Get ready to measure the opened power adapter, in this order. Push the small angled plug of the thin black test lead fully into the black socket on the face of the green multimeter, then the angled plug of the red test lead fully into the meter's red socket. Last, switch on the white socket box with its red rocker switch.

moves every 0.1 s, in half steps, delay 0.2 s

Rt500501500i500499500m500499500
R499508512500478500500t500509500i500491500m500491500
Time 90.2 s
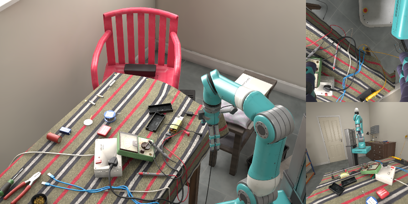C541 R545779528500600500523500403106t500437622i510562623m490562623e579714473

R501520530502446498500t500512500i500488500m500488500
R500526538502422496500t500511500i500489500m500489500
R500526536502414496500t500508499i500490499m500490499
R501524532500412496500t500507499i500490499m500490499
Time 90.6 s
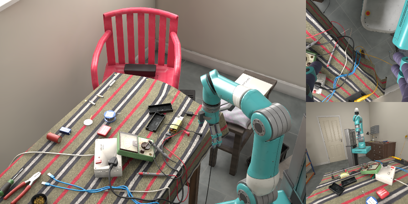C541 R545782532501600501547500412092t500446623i510552624m490552624e578714475

R501522530500412494500t500506500i500489500m500489500
R501520528500412494500t500506500i500488500m500488500
R501518526500414496500t500507500i500488500m500488500
R501518526500414494500t500508500i500488500m500488500
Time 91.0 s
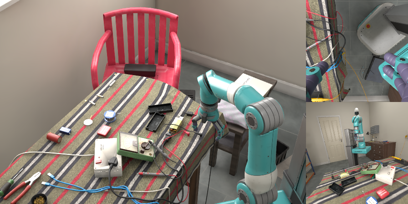C541 R545787539504600502591497459072t500454622i510541623m490541623e574714482

R501518526500412494500t500508500i500488500m500488500
R501518524498412494500t500508500i500488500m500488500
R501518524496412492500t500508500i500488500m500488500
R501518524496412492500t500511500i500495500m500495500
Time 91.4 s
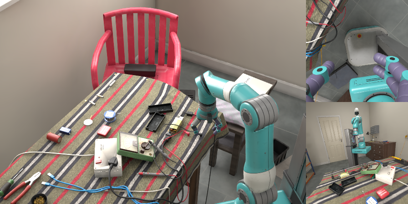C541 R545791545506600504597493522050t500463622i510527623m490527623e572715486

R499516524496414492500t500512500i500495500m500495500
R501516526496414492500t500512500
R501518526494412492500t500506499i500494499m500494499
R501520526494412492500t500521491i500482493m500482493
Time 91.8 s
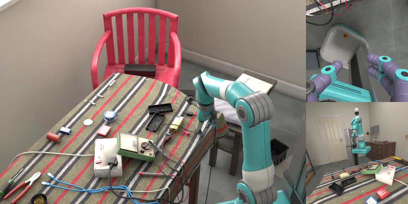C541 R545795550509599506564490576029t500475622i510519623m490519623e569716491

R501520528494414492500t500506499i500496499m500496499
R501520528494414490500t500517493i500489496m500489496
R501522532494412490500t500493504i500509503m500509503
R500526536492414490500
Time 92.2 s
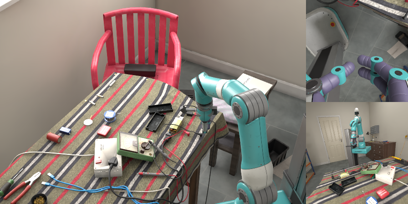C541 R546799556511599508504492600005t500489619i510508620m490508620e567718496

R502528540493414488500
R501522532494436492500
R499510514496470496500
R500502502t500499500
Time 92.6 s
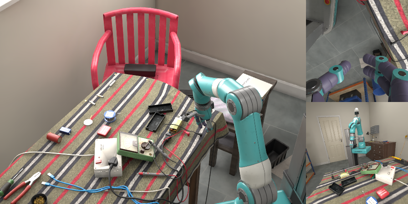C541 R546805564513599510444499583017t500484622i510515623m490515623e564721503

hold
hold
R501510514498486500500
R502528538494466500500
R503540558490444500500
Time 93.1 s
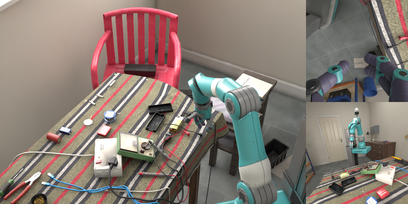C541 R546806565513599510439501579019t500483622i510516623m490516623e564722505

R503546566488424497500
R503544564490414500500
R501542558490412500500
R503538556490412500500
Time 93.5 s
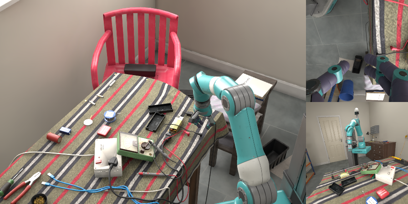C541 R546813576511599507414506550019t500483622i510516623m490516623e562729516

R504538554490412502500
R502538554492412502500
R502540554492412502500
R501544556494412502500
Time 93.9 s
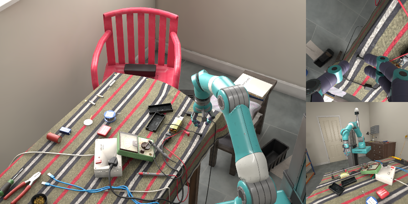C541 R547822588506600505401507487019t500483622i510516623m490516623e561739528

R503548558496412504500
R504556550496418504500
R502564540496430504500
R501562524498454502500
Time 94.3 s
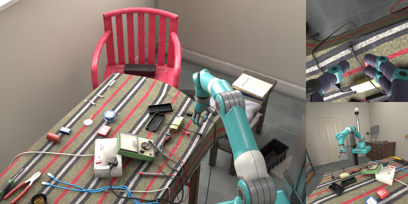C541 R547831600502600502429503430019t500483622i510516623m490516623e562754538

R500552510502480502500
R500532502
R500514500
R500502502500500500500
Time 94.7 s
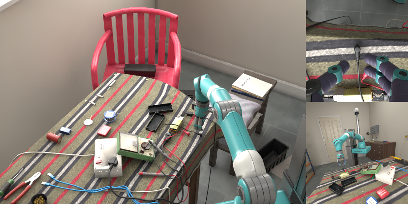C541 R547844605500600500458500409019t500483622i510516623m490516623e562768544

hold
hold
R500502500500498500500
R498514498500492498500
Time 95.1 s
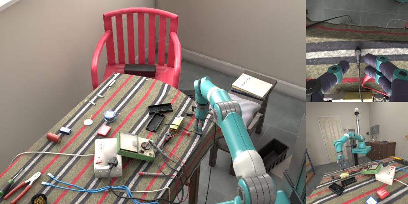C541 R548846606500600500458500409019t500483622i510516623m490516623e562769544

R498528498498488498500
R498532498498490500500
R500530500500494500500t500504500i500497500m500497500
R500522500500496500500t500505500i500496500m500496500
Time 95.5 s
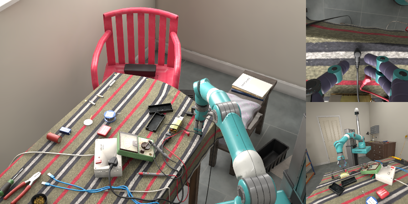C541 R547849605501600500463500407019t500483622i510516623m490516623e561772545

R498512500
Rt500505500i500496500m500496500
Rt500505500i500496500m500496500
Ri500496500m500496500
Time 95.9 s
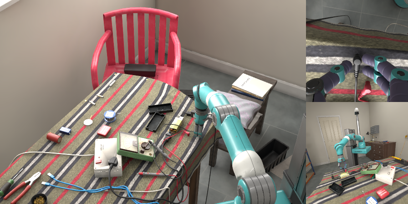C541 R547854605501600499466500406012t500487622i510513623m490513623e561775545

Ri500496500m500496500
Rt500499500i500501500m500496500
Ri500501500m500495500
Rt500505498i500496498m500498499
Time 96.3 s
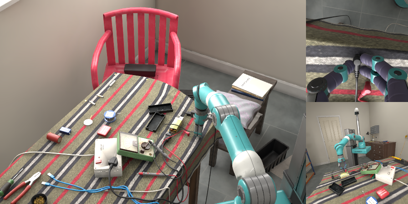C541 R547854605500600499466500406006t500490622i510511623m490509623e561775545

Rt500515493i500488496m500492496
Rt500523487i500482492m500487492
Rt500523486i500481491m500484491
R500496500
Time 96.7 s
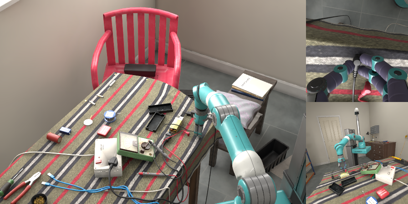C541 R547854605501600499466500406003t500491622i510510623m490507623e561775545

R500478500
R500456498500504500500t500521488
R498434498500522502500i500480490
R494426496500544504500
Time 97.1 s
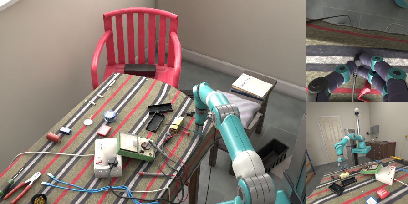C541 R547852605501600500466500406001t500493621i510510623m490506622e561774545

R485436487498560506500
R473452479496568508500m500487494
R465468474496570508500
R463480472496572506500
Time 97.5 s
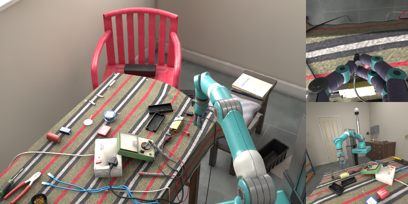C541 R546838604498600500441498420000t500493621i510510623m490505621e562764542

R461490470494572506500
R461496470492572508500
R463500472492572508500
R465502474490572508500
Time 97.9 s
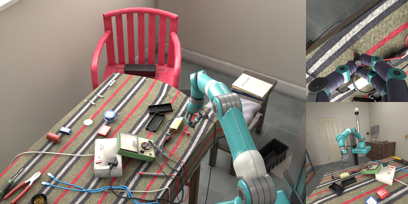C541 R538833598492600499408493460000t500493621i510510623m490505621e559756539

R465502474490572506500
R465500474488572505500
R465500474488572507500
R467500476488570507500
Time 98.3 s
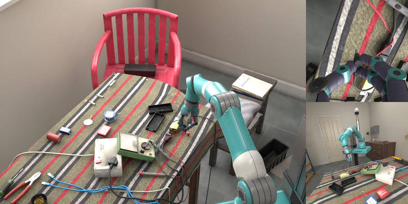C541 R530833592487599498402487513000t500493621i510510623m490505621e557752536

R467502474486570505500
R465502472484572505500
R465500472484570505500t500520488i500479489m500488494
R463500472484570505500
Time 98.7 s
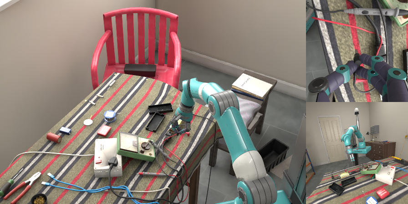C541 R522833587481598497423487562000t500493621i510510623m490505621e555750533

R461502472482570505500
R459502472480570505500
R457502468480570505500
R453504466480568505500
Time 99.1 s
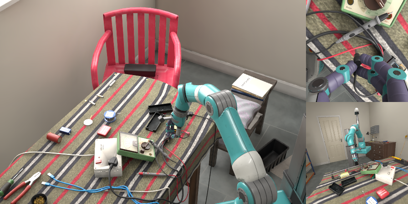C541 R514834581476597496465495593000t500493621i510510623m490505621e552747530

R450508464480564505500
R450514466482556505500
R461522478488534503500
R476526491
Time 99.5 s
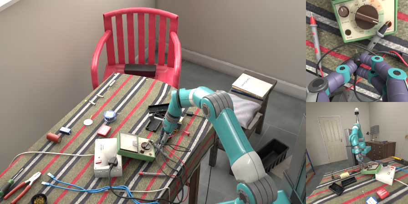C541 R504835574470595495514509599000t500493621i510510623m490505621e548746527

R490518498500502500500
hold
hold
hold
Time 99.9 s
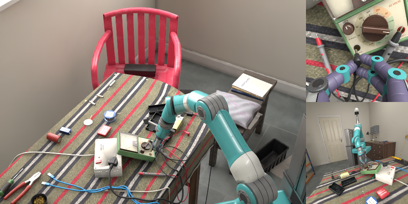C541 R498839571468595495529515595000t500493621i510510623m490505621e545748527

R496506498507502486500
R490512496513504475500
R488516495511502480500i500478488m500489495
R490518498
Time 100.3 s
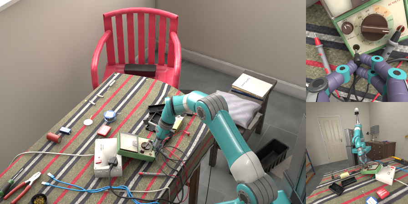C541 R498840570472596497530512595000t500493621i510510623m490505621e544748526

R494518500
R492516500
R492516500500500494500
R490516500503500488500
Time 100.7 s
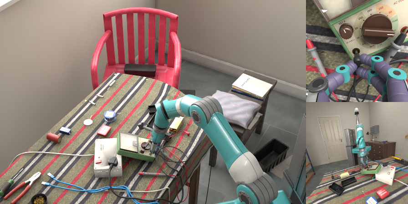C541 R496843570480598502532505595000t500493621i510510623m490505622e540750525

R490514500503500484500
R486518499501502484500
R486524499501502484500t500521487i500481491m500486492
R484526499501500486500
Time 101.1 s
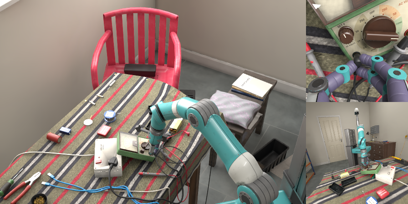C541 R495845570487599503532501595000t500493621i510510623m490505622e537753525

R486526501500500490500
R488522501500500498500
R494514502500498508500
R498508502497498518500
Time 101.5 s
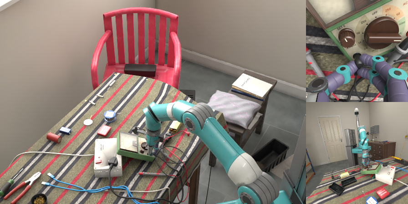C541 R495846570496600504533497594000t500494620i510510623m490506621e534757525

R502502502495498520500
R506496504497500520500
R504496502497500514500
R504496502
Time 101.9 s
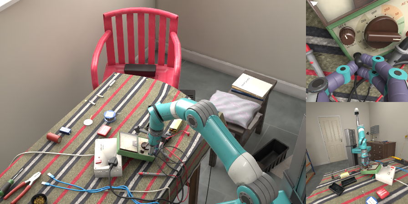C541 R495846569487599503532501595000t500494620i510511623m490506621e537753525

R502496502500500502500
R502496502
hold
hold
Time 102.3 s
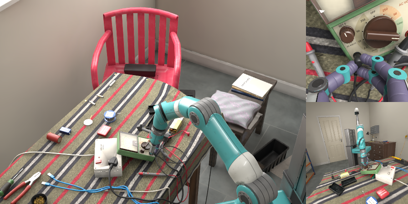C541 R495845570481598502531504595000t500494620i510510623m490505621e539752526

R500500500
R498502498t500516491i500485493m500489495
R498502498t500505498i500495498m500496499
Rt500499500i500501500m500501500
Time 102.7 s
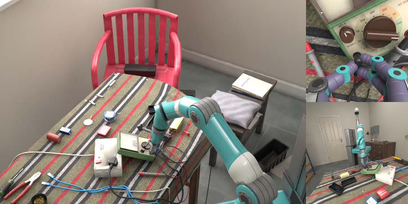C541 R496845570481598502531504595000t500494620i510510623m490505621e539752526

Rt500498500i500502500m500502500
Rt500497500i500503500m500503500
Rt500497500i500504500m500504500
Rt500497499
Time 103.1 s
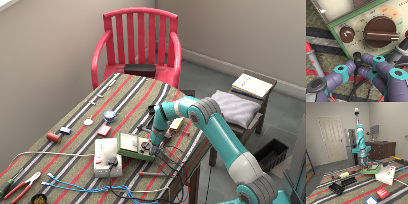C541 R496845570480598502531504595004t500491621i510512624m490507621e539752526

Rt500497500i500502500m500503501
Rt500497500m500504501
Rt500497501m500504501
R502498500t500495501i500501499m500505501
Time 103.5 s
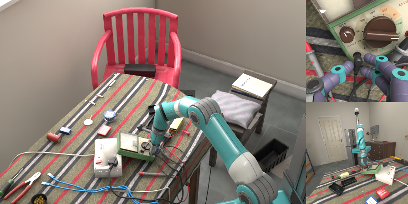C541 R496845570480598502532504595011t500488621i510516624m490511622e539752526

R508480500m500504501
R516462503500496500500i500501500
R532450511504478498500
R541450524508456496500
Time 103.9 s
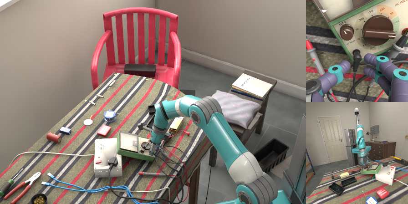C541 R497842570480598502531504595018t500483622i510516623m490515623e540750525

R546464536512436495500m500501500
R546480542514420493500
R542494542514414491500
R538500542514412491500
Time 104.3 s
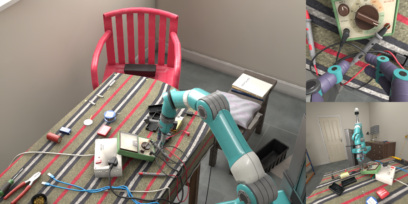C541 R506834576482598502495497600020t500483622i510517623m490516623e545745525

R536502540512412491500
R534502538512412491500
R532502538512412491500
R532502536510412492500
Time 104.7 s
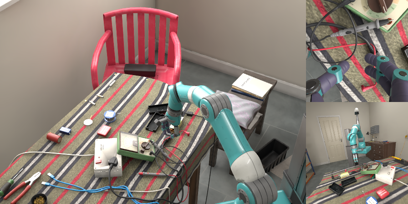C541 R514833585487599502435490576020t500482622i510517623m490517623e549749530

R532504536508412492500
R532502538508412490500
R534502538508412490500
R536504540506412490500
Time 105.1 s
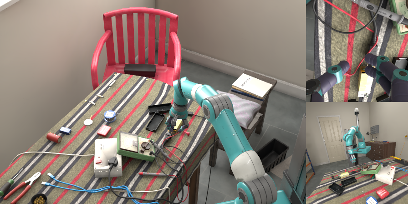C541 R521834593491600502402491520020t500482622i510517623m490517623e551754534

R538508542506410492500
R538514544504412492500
R536528540504418492500
R529544531502430492500
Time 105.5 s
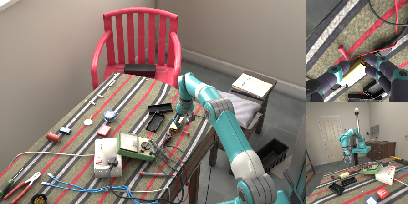C541 R529835601496600503410497456020t500482622i510517623m490517623e553762539

R517548519502458494500
R504542506502484498500
R500524500
R498508500500500500500
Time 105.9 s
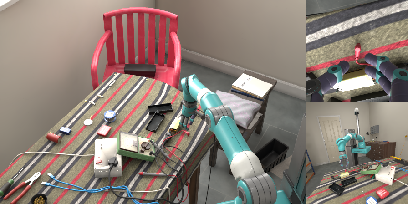C541 R534844607499600503435502424020t500482622i510517623m490517623e555774544

hold
R500500500
hold
hold
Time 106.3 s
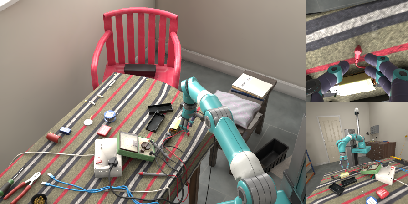C541 R534846607499600503436502423020t500482622i510517623m490517623e555776544

R498514500500506500500
R498530500498512500500
R498534500498512500500
R498530500500508500500t500503500i500495500m500496500
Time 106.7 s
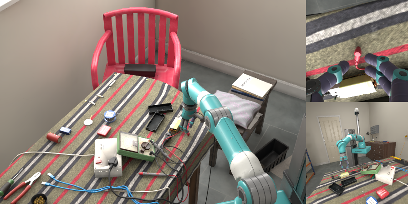C541 R534848607499600503433502425020t500482622i510517623m490517623e555777544

R498520500t500504500m500495500
R500512500t500504500i500494500
Rt500504500i500494499m500495500
R500502500t500504500i500494499m500495500
